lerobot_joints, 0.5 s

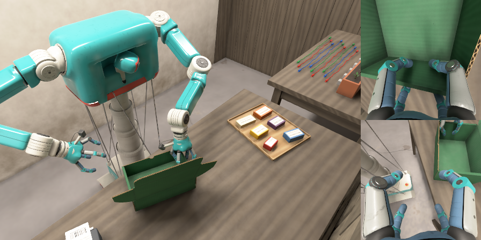R joints -7 84 -19 127 108 -41 75, 297 -295 917, 18 69 -71, 57 -65 -49, 91, tips 0 -52 123, 53 0 123, 0 53 123, -53 0 123. L joints 67 13 -74 68 -123 70 -84, 511 -11 830, 24 -10 -97, -88 -44 -17, 45, tips 0 29 123, 29 0 123, 0 -29 123, -29 0 123. Torso joints 490. Base. Camera 992 -467 1676, -55 50 -67, 69 73 -2
{"right_j1.pos": -7.2, "right_j2.pos": 83.6, "right_j3.pos": -19.0, "right_j4.pos": 127.3, "right_j5.pos": 107.7, "right_j6.pos": -41.5, "right_j7.pos": 74.7, "right_grip.pos": 73, "right_thumb_x.pos": 0.0, "right_thumb_y.pos": -52.3, "right_thumb_z.pos": 122.7, "right_index_x.pos": 52.6, "right_index_y.pos": 0.0, "right_index_z.pos": 123.2, "right_middle_x.pos": 0.0, "right_middle_y.pos": 52.6, "right_middle_z.pos": 123.1, "right_ring_x.pos": -52.8, "right_ring_y.pos": 0.0, "right_ring_z.pos": 123.2, "left_j1.pos": 67.5, "left_j2.pos": 12.7, "left_j3.pos": -74.2, "left_j4.pos": 68.3, "left_j5.pos": -123.1, "left_j6.pos": 70.5, "left_j7.pos": -83.6, "left_grip.pos": 35, "left_thumb_x.pos": 0.0, "left_thumb_y.pos": 29.3, "left_thumb_z.pos": 122.9, "left_index_x.pos": 29.4, "left_index_y.pos": 0.0, "left_index_z.pos": 123.0, "left_middle_x.pos": 0.0, "left_middle_y.pos": -28.8, "left_middle_z.pos": 123.0, "left_ring_x.pos": -28.7, "left_ring_y.pos": 0.0, "left_ring_z.pos": 123.2, "t1.pos": 490.4, "forward.pos": 0.0, "left.pos": 0.0, "turn_left.pos": 0.0}

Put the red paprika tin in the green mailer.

{"right_j1.pos": -7.2, "right_j2.pos": 83.6, "right_j3.pos": -19.0, "right_j4.pos": 127.2, "right_j5.pos": 107.7, "right_j6.pos": -41.5, "right_j7.pos": 74.7, "right_grip.pos": 73, "right_thumb_x.pos": 0.0, "right_thumb_y.pos": -52.5, "right_thumb_z.pos": 122.7, "right_index_x.pos": 53.1, "right_index_y.pos": 0.0, "right_index_z.pos": 123.2, "right_middle_x.pos": 0.0, "right_middle_y.pos": 52.9, "right_middle_z.pos": 123.0, "right_ring_x.pos": -53.2, "right_ring_y.pos": 0.0, "right_ring_z.pos": 123.1, "left_j1.pos": 70.8, "left_j2.pos": 16.7, "left_j3.pos": -72.3, "left_j4.pos": 76.6, "left_j5.pos": -120.3, "left_j6.pos": 76.0, "left_j7.pos": -80.5, "left_grip.pos": 43, "left_thumb_x.pos": 0.0, "left_thumb_y.pos": 34.6, "left_thumb_z.pos": 122.9, "left_index_x.pos": 34.6, "left_index_y.pos": 0.0, "left_index_z.pos": 123.0, "left_middle_x.pos": 0.0, "left_middle_y.pos": -34.1, "left_middle_z.pos": 123.0, "left_ring_x.pos": -34.2, "left_ring_y.pos": 0.0, "left_ring_z.pos": 123.2, "t1.pos": 490.4, "forward.pos": 0.0, "left.pos": 0.0, "turn_left.pos": 0.0}
